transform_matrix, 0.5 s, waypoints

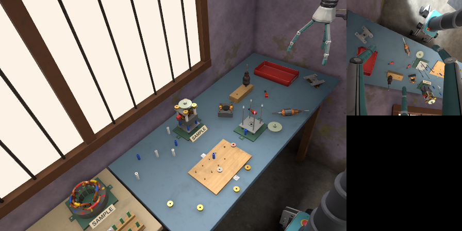R 395 -395 342, 3 15 -99, 9 98 15, 175, tips 0 -96 200, 83 48 200, -83 48 200. Base. Camera 5 688 1004, 61 -42 -68, -67 -73 -15
matrix: -0.996 0.088 0.030 0.395 0.092 0.985 0.147 -0.395 -0.016 0.149 -0.989 0.342; gripper: 0.175; thumb: 0.000 -0.096 0.200; index: 0.083 0.048 0.200; middle: -0.083 0.048 0.200
base: 0.000 0.000 0.000

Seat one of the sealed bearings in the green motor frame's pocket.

matrix: -0.998 0.057 0.041 0.407 0.068 0.934 0.351 -0.352 -0.018 0.353 -0.936 0.292
